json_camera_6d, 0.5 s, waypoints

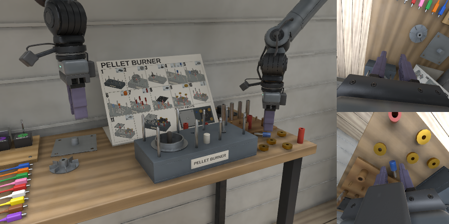R 340 46 886, 3 95 31, -30 30 -90, 31. L -212 -3 617, 3 95 31, -50 -26 82, 32. Base. Camera 373, -3 -95 -31
{"right": {"position": [0.340, 0.046, 0.886], "rotation": [0.953, 0.068, -0.295, -0.301, 0.304, -0.904], "gripper": 0.031}, "left": {"position": [-0.212, -0.003, 0.617], "rotation": [-0.863, 0.181, -0.472, -0.505, -0.256, 0.825], "gripper": 0.032}, "base": [0.000, 0.000, 0.000]}

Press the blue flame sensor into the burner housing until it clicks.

{"right": {"position": [0.342, 0.075, 0.895], "rotation": [0.953, 0.068, -0.294, -0.301, 0.305, -0.904], "gripper": 0.031}, "left": {"position": [-0.212, -0.003, 0.617], "rotation": [-0.863, 0.181, -0.472, -0.505, -0.256, 0.824], "gripper": 0.032}, "base": [0.000, 0.000, 0.000]}
